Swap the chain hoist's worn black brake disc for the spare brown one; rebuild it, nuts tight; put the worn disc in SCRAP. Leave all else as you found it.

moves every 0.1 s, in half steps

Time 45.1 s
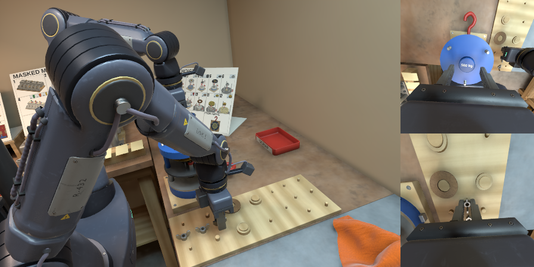C527 R489628369500600500530500405015e466514320 L469578413500600500530500405062e398500440

hold
L498512501
L500524500
L501530502
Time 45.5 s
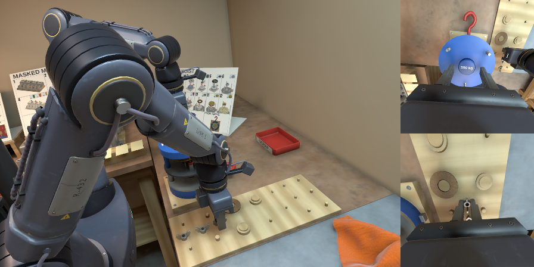C527 R489628369500600500530500405015e466514320 L469581413500600500530500405062e399500440

R500500500500500500515 L499526503500500500460
L498516501500502500460
L498506501500502500460
R497500499
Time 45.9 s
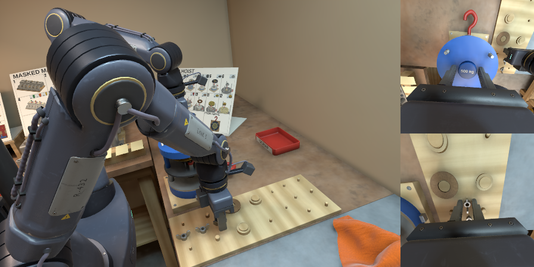C527 R489629370499600500530500405028e466514320 L469584413500600500529500404046e400500440

R497500499 L497498499500500500460
L497498499500500500490
R497496499 L497496499500500500490
R497482499 L497484499500500500490
R498464501502500499512e487490482 L499468498
